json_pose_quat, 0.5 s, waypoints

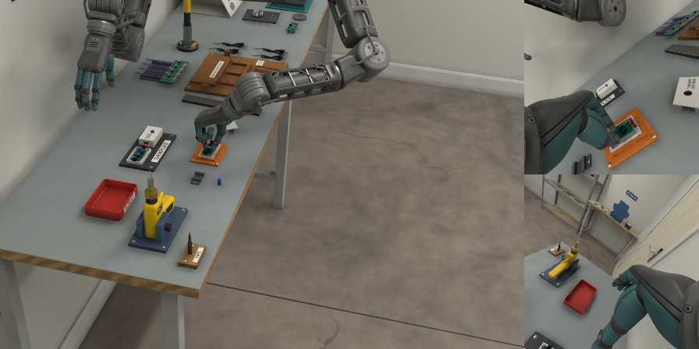R 609 -184 1038, 0 0 -100, 100 0 0, 96, tips 15 -12 123, 21 106 124, 4 106 125, -13 107 122. L 451 36 837, 1 -5 -100, 3 100 -5, 0, tips 15 -36 125, 16 -57 127, 6 -45 65, -10 -42 57. Base. Camera 1992 474 1869, -80 -15 -57, -22 98 4
{"right": {"position": [0.609, -0.184, 1.038], "rotation": [0.000, 0.707, 0.707, 0.000], "gripper": 0.096, "thumb": [0.015, -0.012, 0.123], "index": [0.021, 0.106, 0.124], "middle": [0.004, 0.106, 0.125], "ring": [-0.013, 0.107, 0.122]}, "left": {"position": [0.451, 0.036, 0.837], "rotation": [0.004, 0.015, 1.000, -0.026], "gripper": 0.000, "thumb": [0.015, -0.036, 0.125], "index": [0.016, -0.057, 0.127], "middle": [0.006, -0.045, 0.065], "ring": [-0.010, -0.042, 0.057]}, "base": [0.000, 0.000, 0.000]}

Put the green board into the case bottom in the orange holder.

{"left": {"position": [0.451, 0.036, 0.831], "rotation": [0.005, 0.016, 1.000, -0.026], "thumb": [0.016, -0.046, 0.122], "index": [0.017, -0.046, 0.123]}}
